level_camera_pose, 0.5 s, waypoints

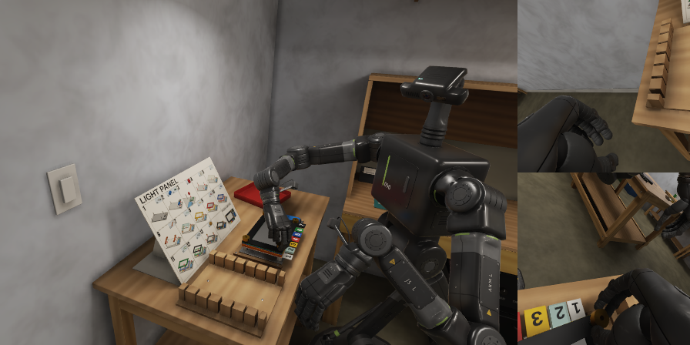R 108 587 823, 2 100 -3, 38 -4 -92, 17, tips 13 32 124, 24 64 125, 6 63 125, -10 43 56, -22 42 51. L 153 532 490, 0 100 0, 93 0 37, 18, tips 15 -30 125, 21 -63 125, 4 -64 126, -13 -64 121, -27 -65 109. Base. Camera 656, 2 37 93, 100 -6 0
R527647456502600497538496408017t500500500i500500500m500500500r500500500l500500500 L538633372500600500593500537018t500500500i500500500m500500500r500500500l500500500 B500500500

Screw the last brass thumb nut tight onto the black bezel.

R527643456502600496538496408002t502517494i499491497m500491496r500499500l501500500 Lm500501500
